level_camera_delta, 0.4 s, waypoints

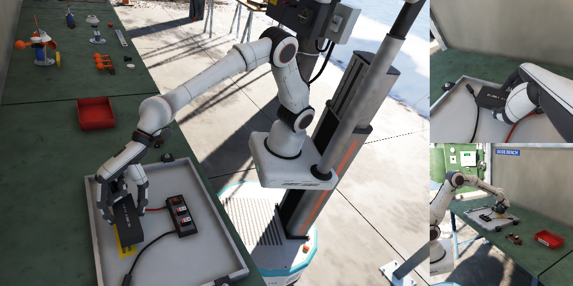R -144 641 457, 25 84 -49, -90 2 -43, 31, tips 20 30 176, 21 102 178, 9 64 88, -14 61 79, -31 59 72. Camera 716, 9 62 78, 99 -15 0

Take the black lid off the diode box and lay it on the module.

R493540497499501501485t502520496i503479496m500500500r500500499l501500500
